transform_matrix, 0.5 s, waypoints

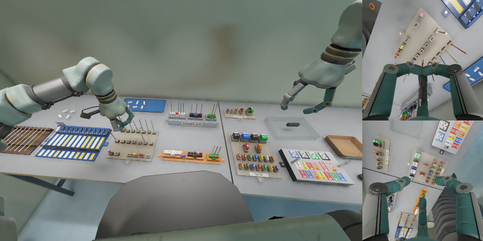R 395 -426 289, 0 0 -100, -93 36 0, 58, tips 0 -37 146, 32 19 147, -32 18 147. L 470 212 152, 1 0 -100, 53 85 0, 0, tips 0 6 132, 7 -3 132, -7 -3 132. Base. Camera 103 -7 571, 67 -6 -74, -9 -100 0
right matrix: -0.365 -0.931 -0.002 0.395 -0.931 0.365 -0.004 -0.426 0.005 0.000 -1.000 0.289; gripper: 0.058; thumb: 0.000 -0.037 0.146; index: 0.032 0.019 0.147; middle: -0.032 0.018 0.147
left matrix: -0.851 0.525 0.006 0.470 0.525 0.851 -0.004 0.212 -0.008 0.000 -1.000 0.152; gripper: 0.000; thumb: 0.000 0.006 0.132; index: 0.007 -0.003 0.132; middle: -0.007 -0.003 0.132
base: 0.000 0.000 0.000

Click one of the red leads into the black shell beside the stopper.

right matrix: -0.365 -0.931 -0.001 0.395 -0.931 0.365 0.004 -0.427 -0.004 0.002 -1.000 0.289; gripper: 0.057; middle: -0.030 0.017 0.146
left matrix: -0.850 0.527 -0.004 0.437 0.527 0.850 -0.003 0.090 0.002 -0.004 -1.000 0.183; gripper: 0.021; thumb: 0.000 -0.013 0.113; index: -0.018 0.010 0.103; middle: 0.018 0.011 0.102
